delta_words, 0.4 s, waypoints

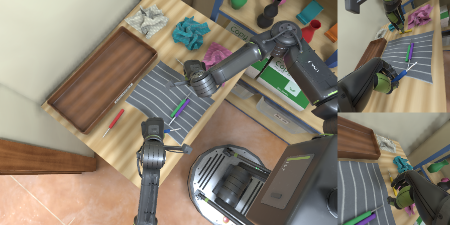R 84 850 361, -1 100 0, -10 0 99, 30, tips 15 25 125, 21 69 125, 4 69 125, -13 70 122, -27 71 109. L -31 858 146, 0 100 -1, 5 -1 -100, 8, tips 15 -35 124, 21 -59 125, 4 -57 125, -13 -55 122, -28 -55 109. Base. Camera 933, 1 97 25, 100 -1 0

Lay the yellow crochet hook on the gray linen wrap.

R right 9 down 5 away 28 cw 17 close 1t500501500i500500500m500500500r500500500l500500500 L down 1 away 9 ccw 14 close 8t499489496i500506498m500502499r501502499l500500500 B500500500
